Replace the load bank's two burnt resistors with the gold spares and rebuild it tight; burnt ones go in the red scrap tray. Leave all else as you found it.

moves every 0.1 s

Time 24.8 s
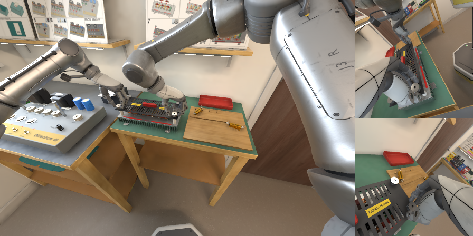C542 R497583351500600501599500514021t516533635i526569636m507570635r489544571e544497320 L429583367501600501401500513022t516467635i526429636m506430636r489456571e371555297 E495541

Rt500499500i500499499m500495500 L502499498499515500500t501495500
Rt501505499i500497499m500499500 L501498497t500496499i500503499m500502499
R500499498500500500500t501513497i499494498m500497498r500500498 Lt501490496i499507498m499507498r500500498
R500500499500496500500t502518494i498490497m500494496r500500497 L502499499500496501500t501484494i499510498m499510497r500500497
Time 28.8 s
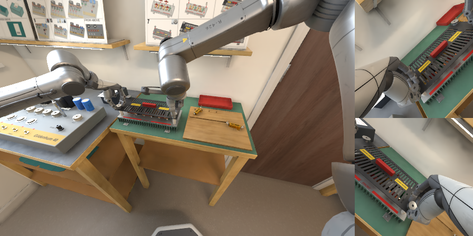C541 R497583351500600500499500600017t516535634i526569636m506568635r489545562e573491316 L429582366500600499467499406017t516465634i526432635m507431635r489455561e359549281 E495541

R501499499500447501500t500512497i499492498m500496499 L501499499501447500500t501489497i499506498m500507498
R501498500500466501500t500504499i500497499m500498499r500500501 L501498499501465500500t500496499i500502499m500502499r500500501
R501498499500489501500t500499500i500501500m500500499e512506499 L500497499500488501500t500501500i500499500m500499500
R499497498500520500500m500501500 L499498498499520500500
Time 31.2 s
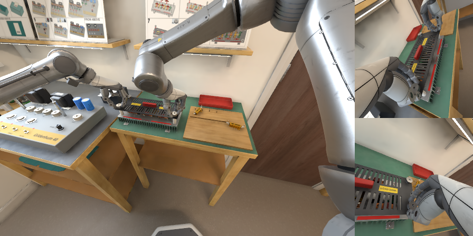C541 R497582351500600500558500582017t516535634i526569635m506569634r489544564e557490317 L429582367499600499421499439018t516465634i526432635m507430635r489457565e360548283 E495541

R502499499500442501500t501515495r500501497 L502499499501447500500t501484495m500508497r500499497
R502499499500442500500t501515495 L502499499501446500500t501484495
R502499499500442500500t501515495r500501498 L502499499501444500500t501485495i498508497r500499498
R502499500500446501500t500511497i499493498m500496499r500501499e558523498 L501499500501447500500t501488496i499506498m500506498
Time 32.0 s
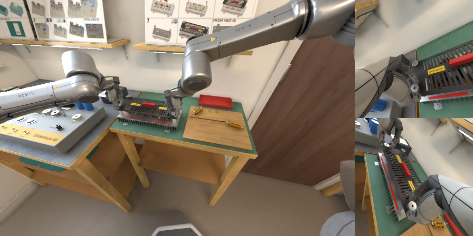C542 R497582350499600499460500592020t516533634i526570635m506570635r489545562e586495315 L429582366500600500506500400021t516467634i526431635m507429635r489455562e361548285 E495541

R498497498500556500500t500500499i500501500m500501500e440480503 L497498498500555500500i500498501
R499499499500559499500t500498500i500503500m500503500 L499498500500555499500t500503500i500497500m500497500
R501500500500560499500 L501498501500554499500i500498499m500496499
R501500500501560499500e442502505 L501499501500554499500i500498499m500498499
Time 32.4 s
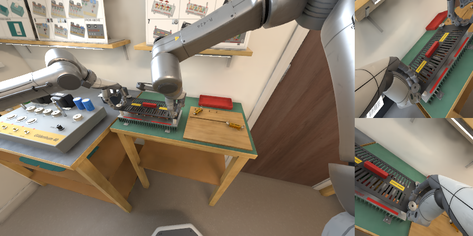C541 R497582351499600499539501592025t516532634i526573635m506573635r489545562e563490317 L429582367499600500435499424026t515469634i526427636m507426635r489455562e359547280 E495541

R501500500501559499500t500498500i499500500r500499504 L502499500500556499500t500503500i500499500m499500500r500501504
R500501500500559499500t500500501i499498500m500499501r500498510 L502499500500558499500t500499500i499502500m500501501r500501509
R500502500499559499500t501503501i499495500m500496501e464521510 L502499500500559499500t501496500i499505500m500504501
R501502500499556500500i500495500m500495500 L503499500499556499500i499506500m500504500
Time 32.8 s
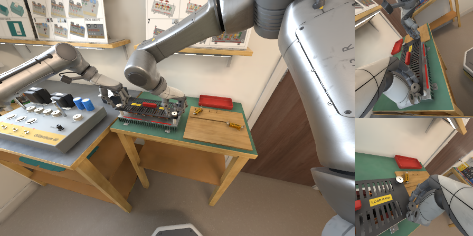C541 R497582351500600500594500533024t515532635i525571636m506572636r489543570e546494319 L429582367499600501400499494025t515468634i526428636m507427635r489456570e367550292 E495541

R501500499500536500500t501505500i500494500m500494500r500500501 L503499499499537499500t501496500i500501500m500505500
R501500498500514499500t500502499i500499499m500499499 Lt500497501m500501500
Rt501509497i499497498m500497498r500500499 L501497497500503500500t500497499i500503499m500501499
R500499498500500500500t502516495i499494498m500494497r500500497 L501498498t501491497i499507498m500504498r500500498
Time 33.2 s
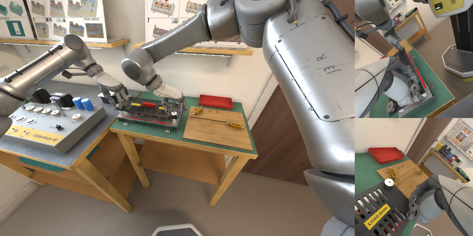C542 R496582350501600500600499502020t516533635i526569635m506570635r489543571e542498320 L429582366500600500403500526021t516467635i526429636m507429636r489456571e373551299 E495541

R501499499500496501500t502518494i498490497m500492497r500500497 L502499499500497500500t501493497i499506499m500504498r500500497
R502499499500477501500t501516495r500500497 L502499499500477501500t500492497m500505498r500500497
R502499498500456500500t501516495r500500497 L501499498500455501500t501490497i499505499r500500497
R502498498500444500500t501517495i499491498r500500497e524482491 L500498497500444500500t501488497i499506498m500504499r500500497
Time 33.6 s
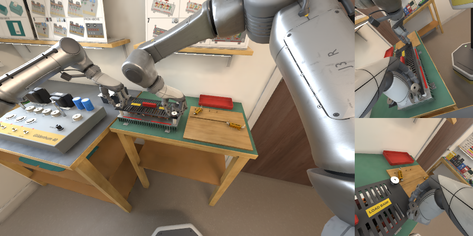C542 R497583350500600500595500532017t516535634i526569635m506568635r489543567e546495319 L429582366499600500400499495019t516466634i526431636m507431634r489456568e368551293 E495541

R502498498500441500500t501517495r500500497 L501498498501442499500t501487497i499507498m500505499r500500497
R502499499500441500500t501517495r500501497 L501499498501444499500t501486496i499509498m500507498r500500497
R502499499500441501500t501517495r500501497e549495496 L502499498501446500500t501486495i498509497r500499497
R502499499500441501500t501516495r500501497 L502499499501447500500t501486495r500499497
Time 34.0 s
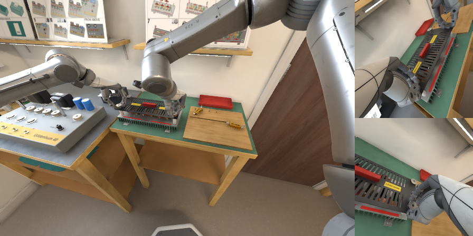C541 R497583351501600500549500587017t516535634i526569636m507568635r489544564e562489317 L429582367500600499427499432018t516464634i526431636m507430635r489456564e359546280 E495541

R502499499500442501500t501517494r500501498 L502499499501447500500t501486495i498509497
R502499499500442501500t501516495r500501498 L502499499501445500500t501486495r500499498
R502499499500447501500t501512496i499493498m500495498r500501499e556523499 L502499499501447501500t501489497i499507498m500505498
R501498500501465501500t500504499i499498499m500498499r500500501 L501498499501464501500t500496499i500502499m500502499r500500501
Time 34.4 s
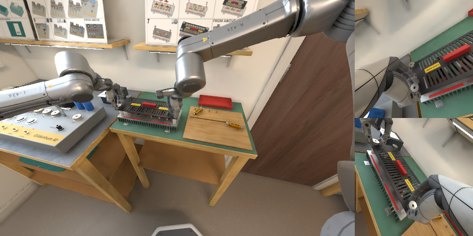C541 R497583350501600500461501592017t516535634i526569636m507569635r489546561e585495316 L429582366500600500503500400018t516465633i526431635m507431635r489454561e361547284 E495541

R501498500500490501500t500499500i500501500m500501500r500499501 L500497499500489501500t500501500i500499500m500499500
R499497498499520501500 L499497499500520501500
R499497498499544501500i500501500m500501500 L499497499500544500500i499499500m500499500
R498497499501556500500t500499500i500501500m500501500e440480502 L498498498500554500500t500500499i500499500m500499500
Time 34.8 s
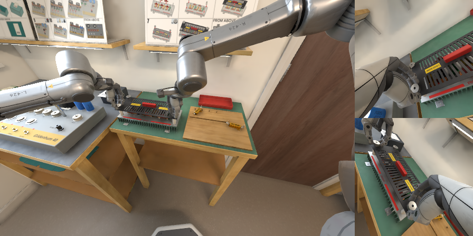C541 R497582350499600499477501597021t516533634i526571636m507571635r489545562e581493316 L430582366499600500486499401022t516467634i526430635m507429635r489455562e360546282 E495541

R499498500501559499500t500497500i500503500m500502500 L498498499500555499500t500502500i500497500m500498500
R500499500501560499500t499496500i500504500m500503500e436493503 L500498500500554499500m500498500
R501500500500560499500i500502500 L501498501500553499500m500498500
R501501499500559499500t500498500m500501500r500499504 L501499501500555499500m500499500
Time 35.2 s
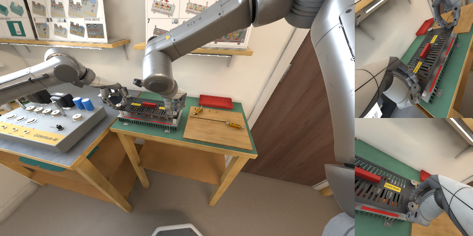C541 R497581351499600500557500582028t515530634i526574636m507574635r489545562e558489317 L429581367499600500422499438026t515469634i526427635m507426635r489455562e360546282 E495541

R501501499500559499500t500503500i499497500m500498500r500499510e456515509 L501500500500558499500i500502500m500502500r500502509
R501502500500560499500t501505500i499494500m500495500 L502500500500559499500t500497501i500505500m500505500
R501501500500556500500t501505500i499494500m500495500 L503499500500556499500m500505500
R501501499500536500500t501504500i500494500m500495500 L503499499499537500500t501496500i499500500m500501500
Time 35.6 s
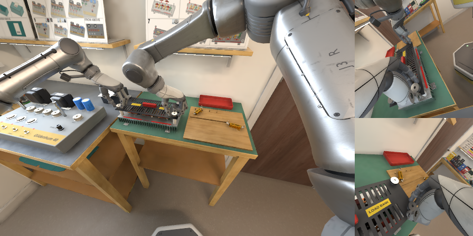C542 R497582351500600500599500514021t516533634i526570636m507570636r489544571e544496320 L429582367501600501401501513022t516467635i526429636m507429636r489457571e371551296 E495541

R501500498500515499500t500501499i500498499m500499499 Lt501495500i500499500m500499500
Rt501508498i500497499m500497499r500500499 Lt500495498i500503499m500502499
R500499498500500500500t501515496i499494498m500495498r500500497 L501499498500501500500t501489497i499507499m500506498r500499498
R501499499t502517495i498490497m500493497 L502499499t501488496i499507498m500507497r500500497
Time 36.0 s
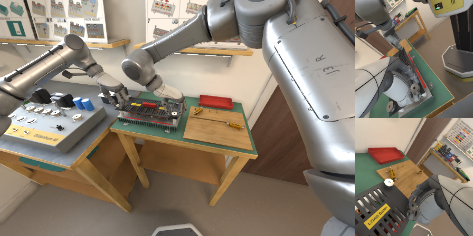C542 R497583351501600500600499501018t516534634i526569636m507569635r489544570e543498321 L429582367500600500403500526019t516465634i526431635m507430635r489457571e373551299 E495541

Rt501516495r500500497 Lt501488497m500507498r500500497
Rt501517495i498489497m500492497r500500497 Lt501488496r500500497
Rt501517495r500500497 Lt501488496r500500497
Rt501517495r500500497 Lt501488496r500500497
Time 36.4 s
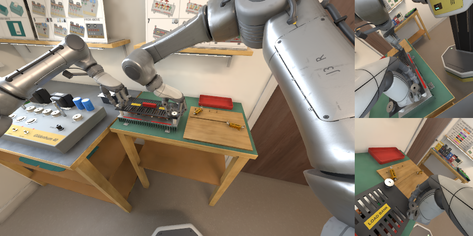C542 R497583351500600500600500502017t516535634i526569636m507568635r489544567e543498321 L429582367500600500404500526018t516465634i526432635m507431635r489456567e374551299 E495541

Rt501517495r500501497 Lt501488497r500500497
Rt501517495r500501497 Lt501488497r500499497
Rt501517495m500493498r500501497 Lt501488497r500499497
Rt501517495 Lt501488496
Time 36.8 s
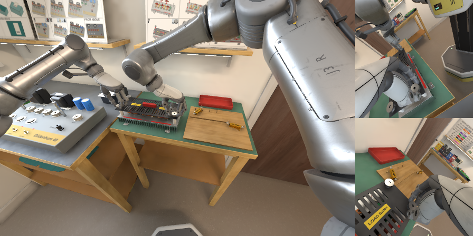C542 R497583351500600500600500502017t516534634i526568636m507568635r489545562e543498321 L429582367500600500404500526018t516466634i526432635m507431635r489456563e374551299 E495541

Rt501517495r500501498 Lt501488496r500499498
R501499499500488500500t501517494 L502498498500487500500t501488496
R502499498500466500500t501517494r500501499e509488493 L502498498500465500500t501488497r499498499e478495475
R502499498500448501500t501517494 L501498498500448501500t501487496i499504499m500505498
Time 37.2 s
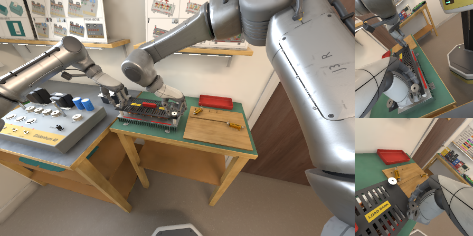C542 R497582350500600500597500522017t516535634i526568636m507568635r489546560e544495319 L429582366500600500400500505018t516466634i526432635m507431635r489454560e369550294 E495541

R502499498500442500500t501517495r500501500 L501498498501442500500t501486496
R502499499500441500500t501517495e536487493 L502499498501443500500t501486496i499506499m499507497
R502499499500441500500t501517495 L502499498501446499500t501484495i499507498m499508497
R502499499500441501500t502517495 L502498499501447500500t501483495
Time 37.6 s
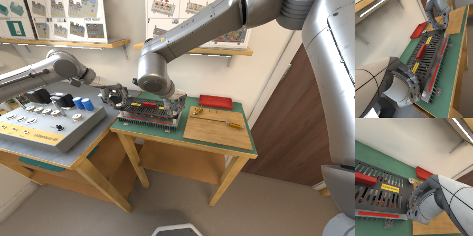C541 R497582351500600500558500581017t516534634i526568636m507568635r489547560e559489317 L430582366499600499420499439018t516465634i526432635m506431635r488453560e360545281 E495541

R502499499500441501500t502517495e559506498 L502499499501447500500t501484495
R502499499500442501500t502517495 L502499499501446500500t501484495
R502499499500443501500t502517494 L502499499501444500500t501484495
R502499499500455501500t501509498i499495499m500496499 L501498499501454501500t500492498i499504499m500504499
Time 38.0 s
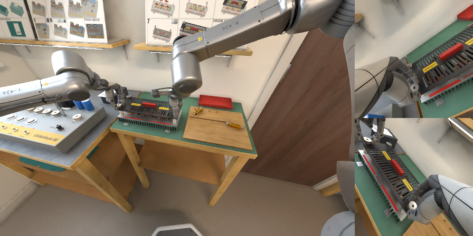C541 R497582351501600500469501595017t516535634i526568636m507568635r489547560e583494316 L430582366501600499494499400017t516465634i526431635m506431635r488453560e360544283 E495541

R501498499500476502500t500499500i500499500m500499500 L501497499501475501500t500501500i500501500m500501500
R500498499500505501500i500500499m500501500e495496499 L500497499500504501500i500499500m500499500
R499498498499534501500i500501500 L499497499500533501500t500501500
R499497498500552500500t500500499m500501500 L498497498500550500500i500499500
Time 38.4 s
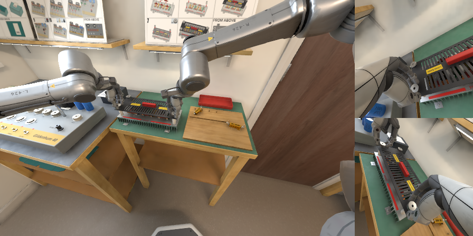C542 R497582350499600499468500595021t516533634i526570636m507570636r489547560e584494315 L430581366500600500495500400021t516467634i526430635m506429636r488453560e360544283 E495541

R499498499500558500500t500499500i500501500m500501500e437483503 L498498499500555500500t500501500i500499500m500499500
R500499500500560499500t499495500i499505499m500503499 L499498500500554499500t500503500i500497500m500497500
R501500500500560499500i499504499m500504499r500498505 L500498500500552499500m500497499
R501500499500560499500i500502500m500502500 L501499500500554499500
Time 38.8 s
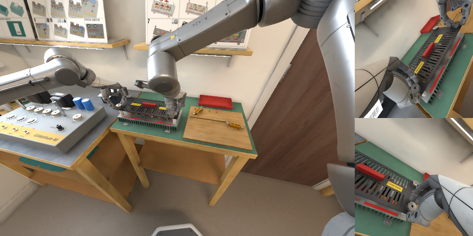C541 R497581351499600500538501592027t515530634i526573635m507573635r489547560e561489317 L429581366499600500434499425025t515469634i526428635m506427636r488453560e359544280 E495541

R501501499500559499500t500499500r500499506e451513508 L501500501500556499500t500502500i499500500m500501500r500502504
R501501500500559499500t501505500i500497500m500496500r500498507 L502500501500558499500t501496500i500504500m501504500r501503511
R501502500500560499500i500494500m500494500 L502500500500559500500t501495500i500505500
R501501499500548499500t501505500m500494500 L503500499499548500500i500505500m500505500
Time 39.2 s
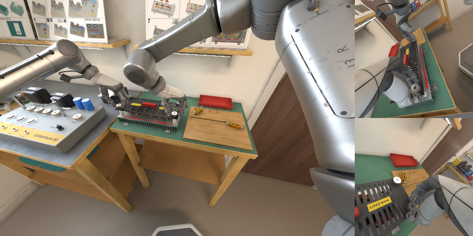C541 R497582351499600501597500523023t515532634i526571636m507571636r489543570e545495320 L429582367500600501400500504022t516467634i526429636m507429635r489456570e369549294 E495541

R501500498499525499500t501504500i500494500m500494500r500500501 L503499499499525500500t500499500i500501500m500499500
Rt500503499i499499499m500498499 Lt500494498i499503499m500501499
Rt501510497i499497498m499495497r500501498 L500498497t501486496i499505498m500504498r500500497
Rt501516495i498493497m499493496r500500497 Lt502482494i499508497m500507497
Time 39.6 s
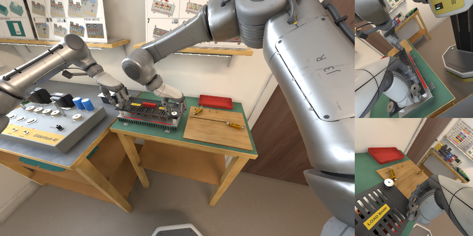C542 R497582350501600500600499502019t516533634i526569635m507569635r489543571e543498321 L429582367501600500403501526020t516467634i525431635m507430634r489456570e373550299 E495541

R501499499500488501500t501516495i499491498m499493497r500500497 L501498499500488501500t501483495i499507498r500500497
R501499499500466501500t501515495r500500497e509487493 L501498498500466501500t501484495r500500497e479495476
R501498498501448500500t501515496r500500497 L501498497500449500500t501484495r500500497
R501499498501442500500t501515495r500500497 L501498497501442500500t501484495r500500497
